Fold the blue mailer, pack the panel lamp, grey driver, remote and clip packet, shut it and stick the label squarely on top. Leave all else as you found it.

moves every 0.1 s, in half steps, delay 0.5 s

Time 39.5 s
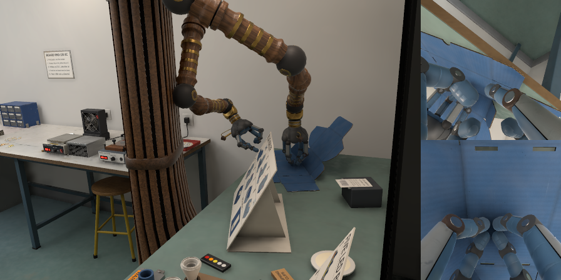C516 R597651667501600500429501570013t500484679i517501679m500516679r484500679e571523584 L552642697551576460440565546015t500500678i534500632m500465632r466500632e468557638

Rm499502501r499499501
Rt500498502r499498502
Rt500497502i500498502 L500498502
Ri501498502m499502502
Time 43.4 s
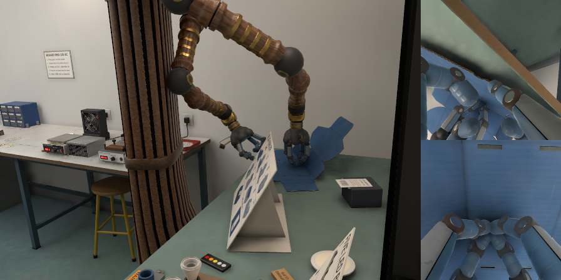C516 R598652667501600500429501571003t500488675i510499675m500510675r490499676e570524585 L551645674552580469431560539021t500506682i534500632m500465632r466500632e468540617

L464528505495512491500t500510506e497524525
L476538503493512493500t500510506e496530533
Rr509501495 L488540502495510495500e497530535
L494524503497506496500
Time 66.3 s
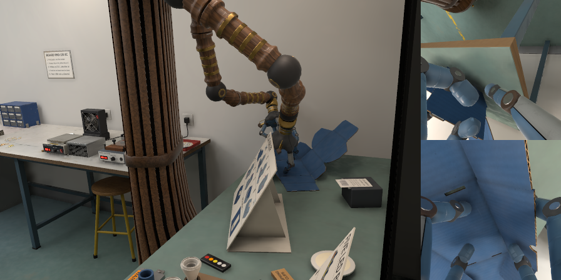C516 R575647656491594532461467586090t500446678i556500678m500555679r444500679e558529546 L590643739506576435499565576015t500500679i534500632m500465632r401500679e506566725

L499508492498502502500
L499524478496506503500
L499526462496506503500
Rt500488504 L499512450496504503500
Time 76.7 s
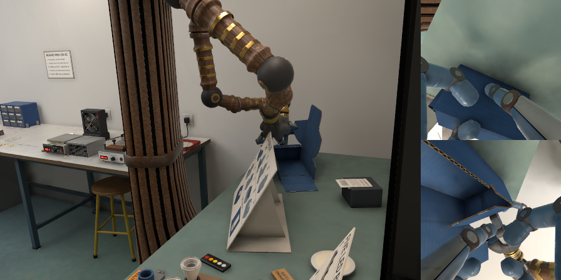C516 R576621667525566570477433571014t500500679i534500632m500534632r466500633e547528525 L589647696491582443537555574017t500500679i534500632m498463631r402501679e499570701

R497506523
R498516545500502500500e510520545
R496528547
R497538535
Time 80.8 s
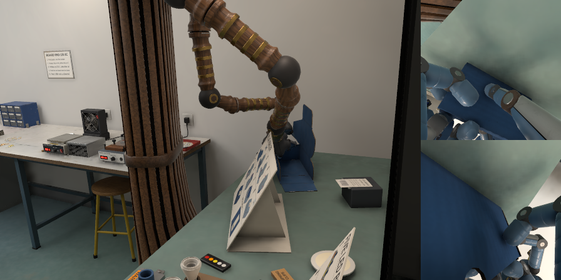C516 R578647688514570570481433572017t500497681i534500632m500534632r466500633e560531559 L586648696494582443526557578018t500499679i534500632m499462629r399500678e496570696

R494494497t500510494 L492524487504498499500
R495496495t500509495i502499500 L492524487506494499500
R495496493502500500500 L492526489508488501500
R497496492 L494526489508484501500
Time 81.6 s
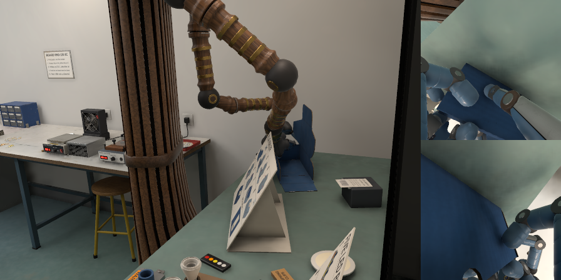C516 R577647687517570570477434571011t500504676i533500631m500535632r466500633e558533557 L586648696496583444524555580018t500498678i534500632m499461628r399498679e495571694

L499524496506496501500r499499500
Lr499497500
hold
hold
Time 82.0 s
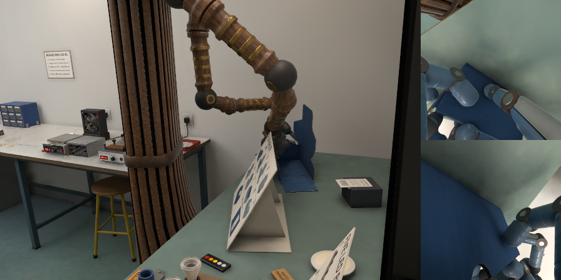C516 R577646686517569570477433571008t500507674i534500632m500535632r466500633e557533555 L586648696503585447514552584019t500499678i534500632m500461625r401500679e492570688

hold
R502500500500500502500 L499518496502512500500
R504500501501500504500 L499512496500524500500
R504500501501500504500 L500506498498528500500
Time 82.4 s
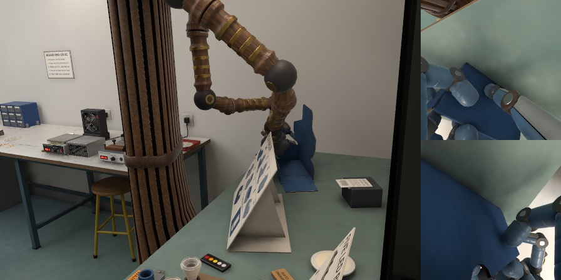C516 R577646686517569570477433571015t500500678i534500632m500535632r466500633e557533555 L586649695505585448511551585019t500499679i534500632m501461624r400502679e491570686

R502500502499500504500i500500501 L498500498496528501500
R502498502499500504500 L497496496496528501500r501498501
R503498504501498504500 L496492497498526500500r502496501
R499498508500492502500 L489494508500512500500r504493502
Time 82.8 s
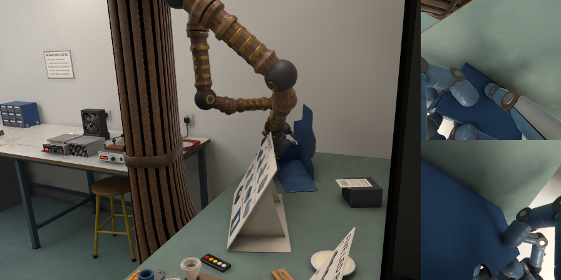C516 R577646686516569570478433571015t500500678i534500632m500535632r466500633e558533555 L586648695502585447516552584019t500500679i534500632m500462625r400500679e492571688

R496500515500488500500 L482496517500496498500r509491502
R494500519500484500500 L481498523500486498500r514490503
R494500519500484500500i497500499 L481500523500486500500r515491503
R500500512500490500500 L486500514500492500500r517493503
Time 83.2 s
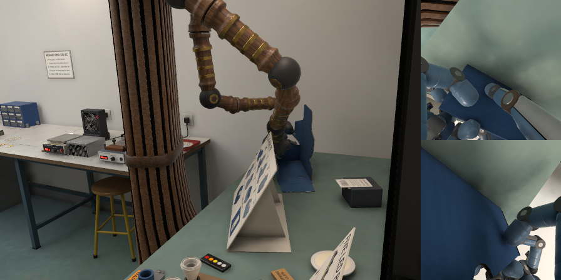C516 R578647686514570570481433571015t500500678i535500632m500535632r466500633e560531557 L586647695490583445532555577017t500500679i534500632m499464631r397502678e497571697

Lr517496504
Ri496499499 L494500497r517499504
R498498498i495499498 L498498498500500500500r517502504
R498498498 Lr516503503
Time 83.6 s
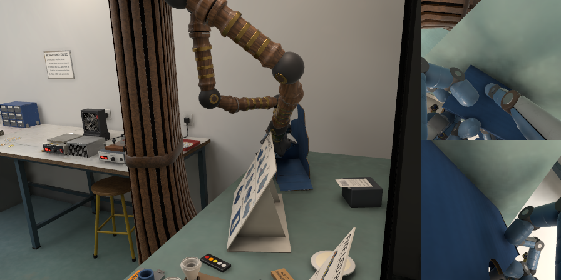C516 R577646690507570571474432569015t500500679i537501633m500535632r466500633e564527562 L584647699493583444528555578015t500500679i534500632m500465632r396498678e496571696

Ri496499498 Lr512502502
Lr507499500
Rt500500501i497499499 Lr504496499
Lr500493498
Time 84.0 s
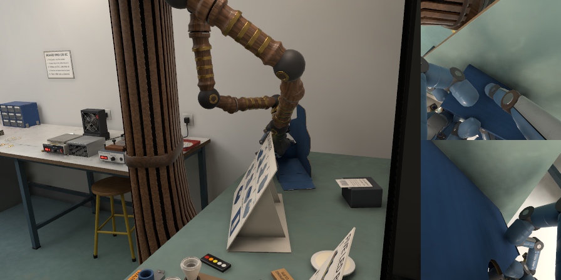C516 R576646691505570571473432568015t500500679i536501633m500535632r466500633e566526565 L583647701494583444525556579015t500500679i534500632m500465632r399499679e495571695

R508500497i497499499 L494500497502504498500r499490498
R516500496t500503498 L491500495502506498500r498489499
R512500502500494500500t500504497 L488500502500502498500r501490501
R504498514500488500500t500503498 L483500512500494498500r507492504
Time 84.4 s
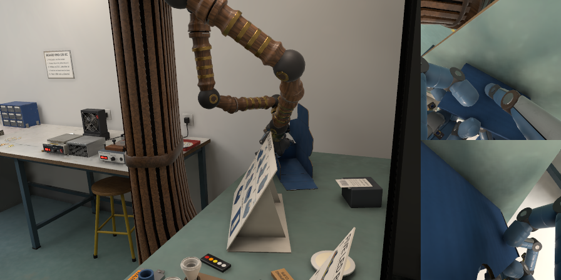C516 R575646691505570571473432568015t500500678i534500632m500535632r466500633e566526565 L584646701495582444525556579015t500500679i534500632m500465632r403503680e495571695

R499498520500484500500t500498501 L481500521500488500500r509495504
R497498521500482500500 L479502521500486500500r513499505
R499498520500482500500i497498499 L480500519500486498500r512504503
R498498518500482500500 L480500517500488498500r517506505
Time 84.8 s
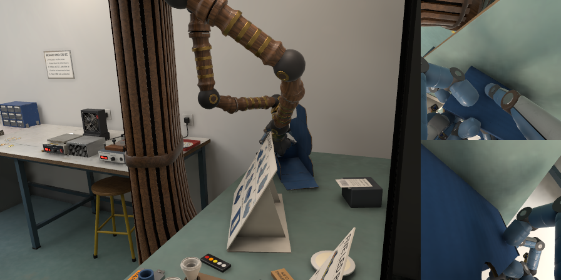C516 R577647691505570571473432568014t500501679i535500632m500535632r466500633e566526565 L583647701494583444526555579015t500500679i534500632m500465632r392498675e495571695

R498498518500482500500 L478500519500488500500r517505505
R500500518500484500500 L480500519502486500500r517501504
R500500518500484500500 L480498519502486500500r517495504
R500500518500482500500i498499500 L480498517502488500500r517490504
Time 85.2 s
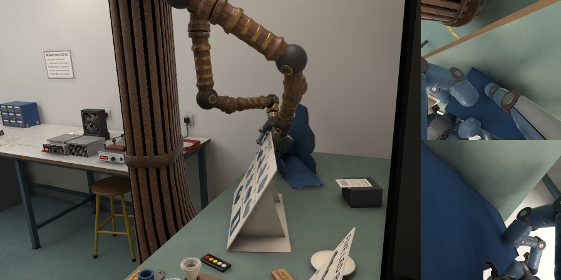C516 R575647695497570571465432565015t500500679i535500632m500535632r466500633e569522573 L581647706500583444517555581015t500500679i534500632m500465632r390498676e493571692

R500500518500482498500 L482500515502488500500r517488504
R500498518500484498500 L482500513502486500500r517488504
R502498514500488500500t500500499i497500500 L485500508500490500500r517488504
Lr517489503
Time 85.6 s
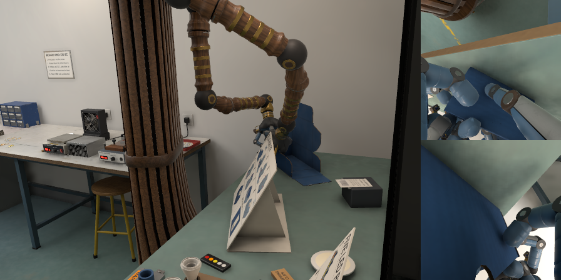C516 R574647699488570571458432560015t500500679i534500631m500535632r466500633e572518583 L578647710507582444507556583015t500500679i534500632m500465632r394505678e491571688

L493500495
Rt500501499
R498498498500500500500i496499500 L498498498500500500500r517494504
Lr517496504
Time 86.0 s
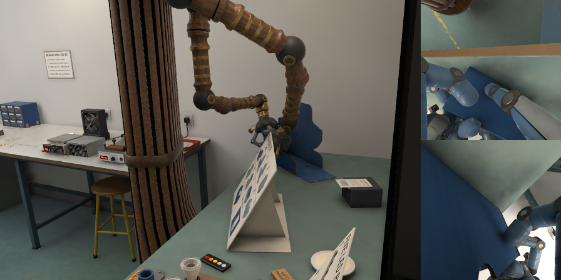C516 R573647703480570569451432555016t500499679i535500632m500535632r466500633e572515591 L576647715514583446497555583015t500500679i534500632m500465632r395500678e489570685

Rt500502499 Lr516500503
Lr513503502
Ri497499501 Lr510504501
Rt500502500 Lr508502501
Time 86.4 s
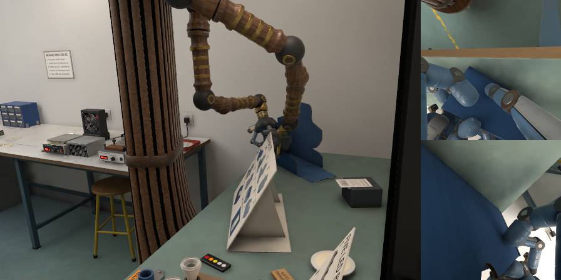C516 R573647703479570568451432555016t500499678i535500632m500535632r466500633e572515593 L576647716515583446496555583015t500500679i534500632m500465632r397497678e489570684

Rt500502500 Lr506498500
R506498501t500500501 L493498493500506498500r505495500
R508498503502496498500t500499501 L490500489502508498500r504491500
R505498509502492498500t500498501 L485500496502502500500r506488501
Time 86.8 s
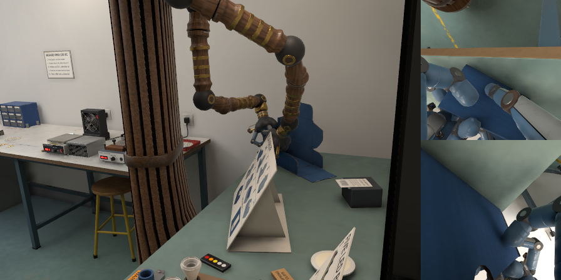C516 R572647703479570568451432555015t500500678i534500632m500535632r466500633e572515593 L576647716515583446495555583015t500500679i534500632m500465632r402501680e489570684

R502498516500488500500t500501499i498500500 L482500504500494500500r512488503
R503498520500484500500 L481498511500488500500r514488504
R503498520500482500500t500499500i497499499 L482498513500488500500r515489504
R501498520500482500500i496499499 L483500510500488498500r516491504
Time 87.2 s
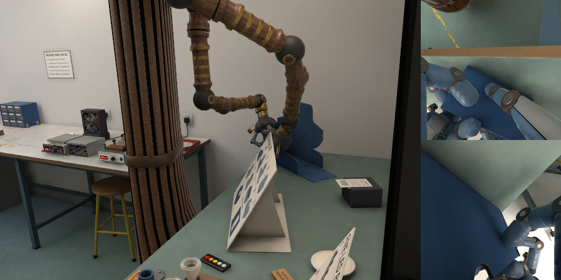C516 R573647703479570568451432555014t500501679i534500633m500535632r466500633e572514593 L576647715515582445497556583015t500500679i534500632m500465632r398504678e489570685

R502498518500484500500 L483500508500488498500r517494504
R504498512500488500500 L486500502500494500500r517497504
R503498506i495498498 Lr517500504
L493500495r517502504
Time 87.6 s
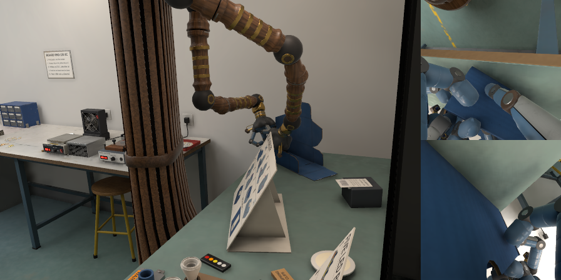C516 R572646706473570566446432549014t500501678i536501633m500535632r466500633e572514598 L574647718519583447490555583015t500500679i534500632m500465632r392498676e488570682

Ri494498498 Lr517501504
Lr517498504
Lr517493504
Ri496499499 Lr517488504
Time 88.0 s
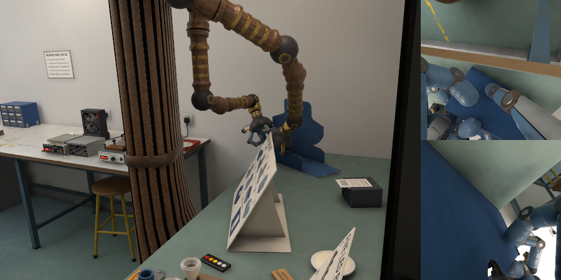C516 R572646709467570564442432544015t500500679i536501633m500535632r466500633e570514606 L572647721523582449482556581015t500500679i534500632m500465632r392499676e488570680

R504498501502500498500 L495500493
R504498499502502498500e497510490 L501504490r517488504
R502498498502502498500i496500499e498510484 L505508489r517488504
R501496496502502498500e500510482 L507512491502506500500
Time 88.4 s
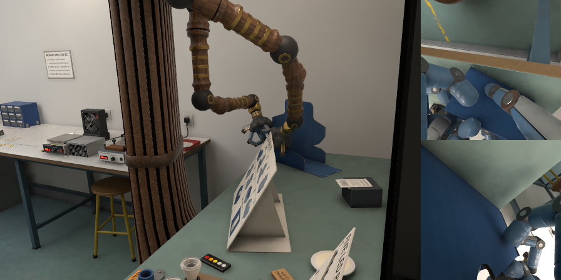C516 R572647709467570564442432544015t500500679i534500632m500535632r466500633e569514606 L572647721523582448483556581015t500500679i534500632m500465632r394505677e488570680

R501496496501504496500 L505514491504500499500r517489503
R501498496501504496500t500501500 L501514492508484499500r517491503
R499498496502504498500i498500498 L497514492510472501500r517494503
R501498494502504498500t500502499 L497512494512468502500r517500503
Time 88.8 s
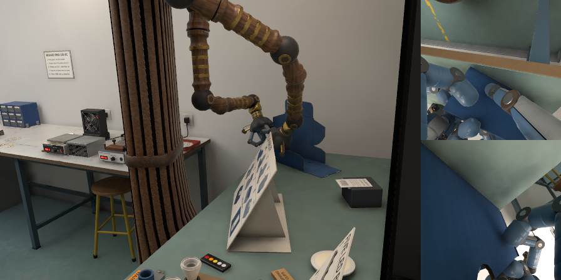C516 R572647709469570565441432545016t500499679i534499632m500535632r466500633e570515604 L573647720523582448482556581015t500500679i534500632m500465631r395501677e488570680

R499498492502504498500i500500499 L497512494510472503500r517509504e493488444
Ri502500501 L495514495508482503500e497490464
Rt500499500i503500501 Le498496482
hold
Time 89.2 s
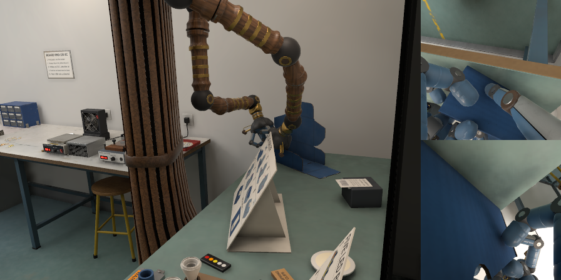C516 R572646708472570566441433546016t500499679i533500632m500535632r466500633e570516600 L574648720526583450478555581017t500500679i534500632m503463628r398495678e488570679

Lr496500499
R501500496 Lr490498497
R506508487 Lr487495496
R513512474498500502500 Lr490496496
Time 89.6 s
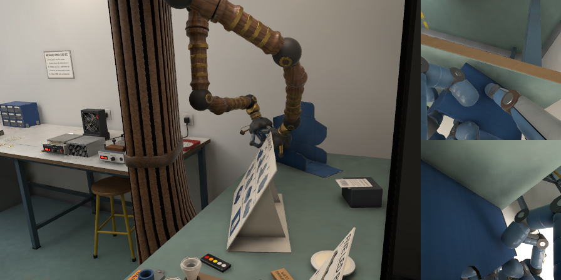C516 R573646707475569568441434546014t500501678i532500631m500535632r466500633e571516597 L574648720533585460464551578016t500500679i534500632m502464626r402498680e486568670

R519512463493502505500 Lr500500499
R522510465489502506500m501499500 Lr504502501
R511504480492502503500 L500514498r506502502
hold
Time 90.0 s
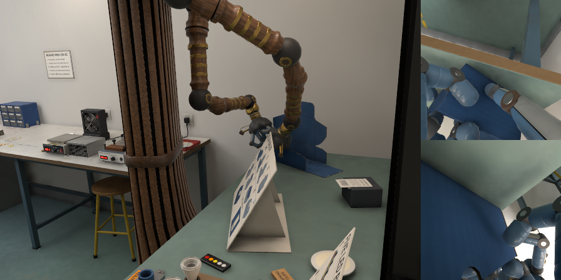C516 R573646707475569567441434546015t500500678i534500632m500535632r466500633e571516597 L574648720533585460463551578017t500500679i534500632m501464626r400500679e486568669

Rm501499500
L498498498500500500500
Rm501499499
hold
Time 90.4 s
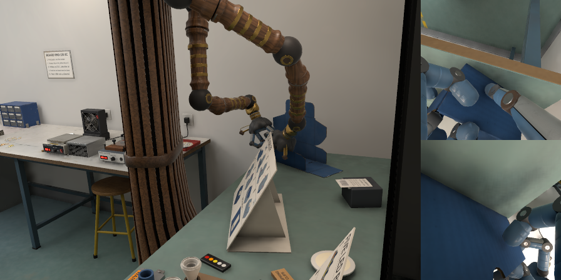C516 R577649700473572564444434550016t500500678i534500632m499535632r466500633e571515597 L574648720533585460463551578017t500500679i534500632m501464626r396499677e486568669

L498504498
hold
L500506498
R494500497 L502514500504496503500
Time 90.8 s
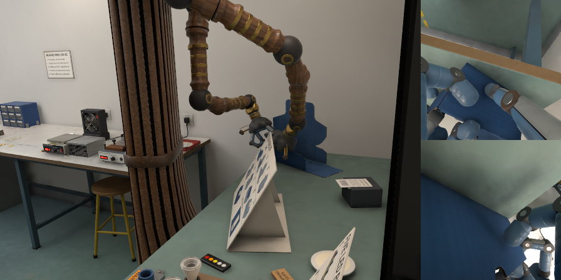C516 R577649700473573563444435552015t500500678i534500632m500535632r466500633e572515597 L574647720533585459464552578016t500500679i534500632m501465629r400500679e486568670

R493500495500500502500 L502524500507494505500
R500504486490504501500 L502524500
R509508479478508499500m501500500 L500518500
R511510480473510498500e514458543 L501510506
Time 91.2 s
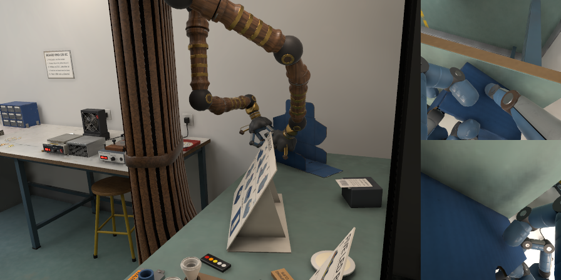C516 R577649700473573563444435552015t500500678i534500632m500534632r466500633e572514597 L574647720534585459464552578015t500500679i534500632m501465629r400500679e486568669

R510514487473508496500m501499500e504466546 L500498512
R507516491477508495500e497480541 L493488521
R503514494481506494500t500500501e494490531 L484482530
R501508494487504496500t500498502e494498519 L472476546502498502500
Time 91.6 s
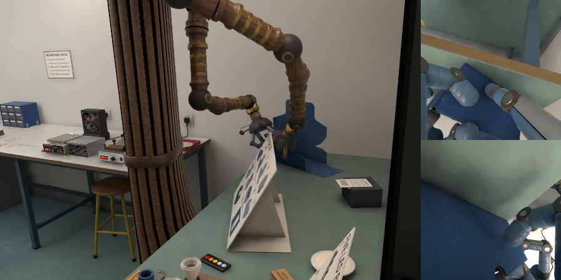C516 R577650698474576560446437556015t500500678i534500632m500534632r466500633e572513599 L574648720534586461462550578017t500500679i534500632m502463626r400500679e486567669

Rt500493504m499501500e495502509 L461472558
Rt500489506 L460468562
Rt500491506 L465464557500498500500
Rt500488507 L478476535
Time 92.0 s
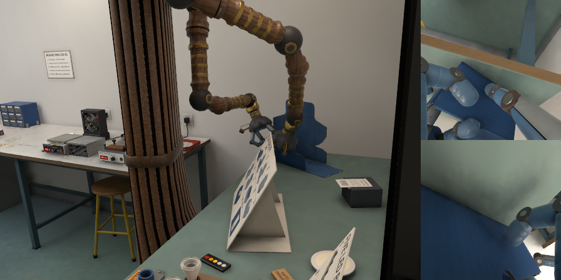C516 R579653695479586547449450570008t500506675i534500632m501534632r466500633e574506607 L574646724533586462461549578016t500500679i534500632m500465632r400500679e486568670

Rt500487507
Rt500484508
Rt500485508
Rt500484509
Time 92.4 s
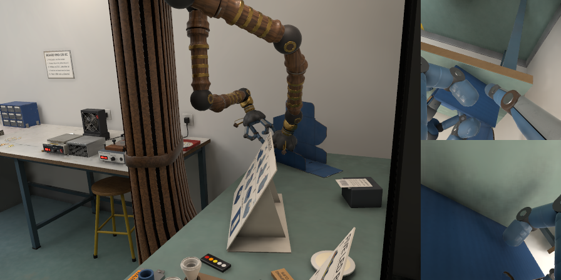C516 R580654694481588544449453572007t500508674i534500632m500534632r466500633e573505609 L567641735533587463460549578015t500500679i534500632m500465632r400500679e487569675

Rt500483509
Rt500481510 L503492508494504499500r542500489
Rt500480510 L509482521482512498500r565500456
Rt500479510 L515472534471514498500r555500457
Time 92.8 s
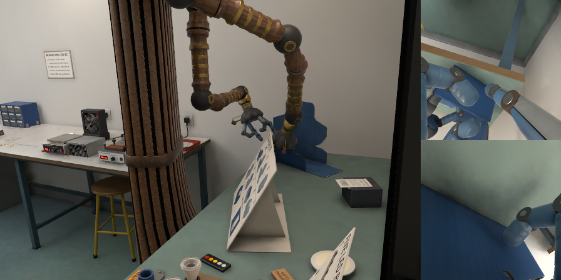C516 R580653694481588544449453572008t500507674i534500632m500535632r466500633e574505609 L565638739533587463459549577015t500500679i534500632m500465632r400500679e487569677

Rt500478510 L521466538467514496500
Rt500477511 L531456536467508494500
L545442534471500492500r502500495
L562440528477494491500
Rt500475511 L579450518483494492500
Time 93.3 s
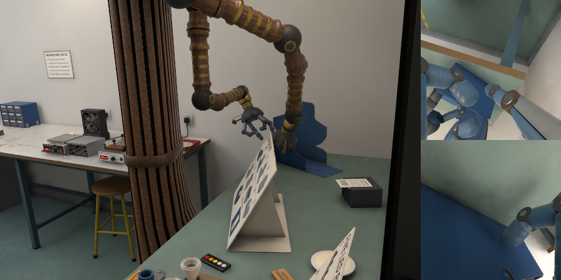C516 R580653694481588544449453572009t500506675i534500632m500535632r466500633e574504609 L566636741532584456463553576015t500500679i534500632m500465632r441500667e489570683

Rt500474512 L583466499489496493500
Rt500473512 L571480474
Rt500474512 L546492451
Rt500473512 L516496441500498498500
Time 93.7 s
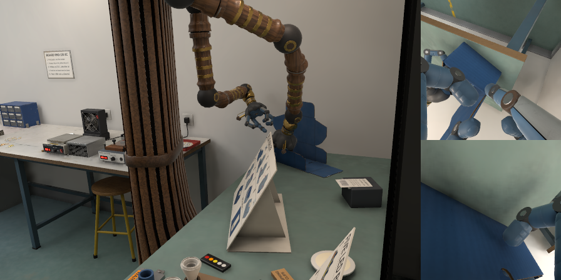C516 R580653694480588544450453572010t500505676i534500632m500535632r466500633e574504609 L573627749532570436469571563015t500500679i534500632m500465632r465500635e495570706

Rt500472512 L485498446500494498500
Rt500471512 L460498459500488498500
Rt500470513 L453502468500480498500
Rt500471513 L460506469500472500500
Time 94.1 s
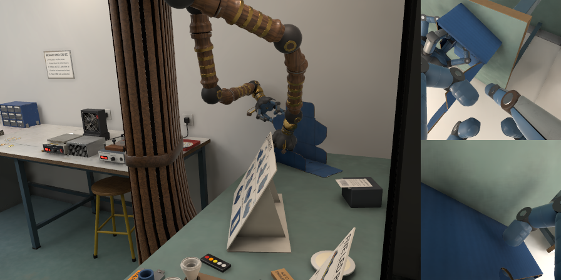C516 R579653695480588544450453572011t500504676i534500632m500535632r466500633e574504609 L590619749536563431470578555015t500500679i534500632m500465632r466500633e499569716

Rt500473512 L465508466498466500500e477500400
Rt500471512 L471508464498466500500
Rt500469512 L478508459500468500500
L483508450500472500500
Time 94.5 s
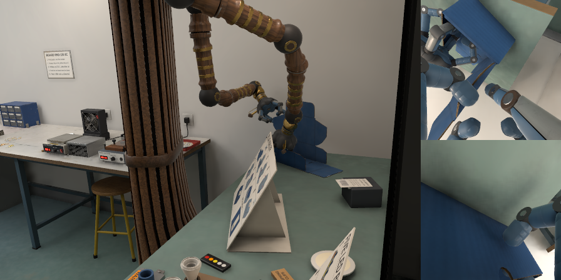C516 R579653695480588544450452572011t500503676i534500632m500535632r466500633e574504609 L589618738539563433468578554015t500500679i534500632m500465632r466500633e495570704

Rt500470513 L495502444500480500500
L513494444
L530486454e499492474
Rt500468513 L544482468e505498495
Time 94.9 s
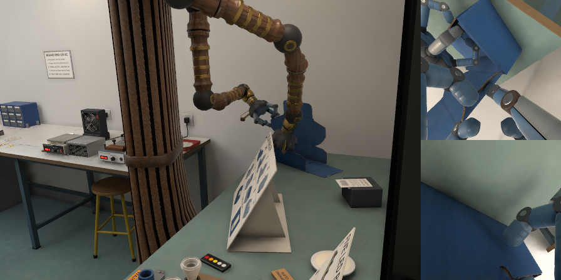C516 R579653695480588544450452572011t500504677i534500632m500535632r466500633e574504609 L582620733553562442458578546015t500500679i534500632m500465632r466500633e489570682

L540484481
hold
Lt500499499
hold
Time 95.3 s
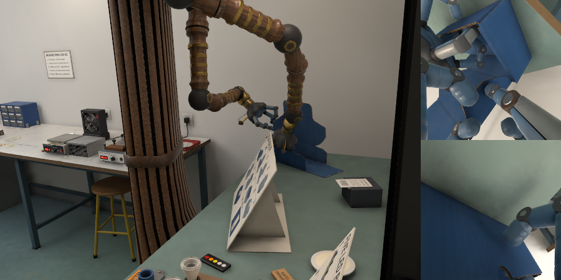C516 R579652695480587544450452572012t500502677i534500632m500535632r466500633e574504609 L581620722562563453450578537015t500500679i534500632m500465632r466500633e485566665

L500498498t500498498
Rt500467513
L489500510
L470502532t500497499
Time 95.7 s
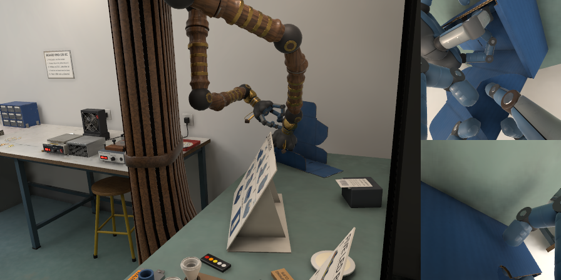C516 R579652695480587544450452572012t500502677i534500632m500535632r466500633e574504609 L588618717562563453450578538016t500501680i534500632m500465632r466500633e486566665

L465502553500502500500t500497499
L475502566500506500500
L470500565505510505500t500501500
L445498554510514513500t500502501
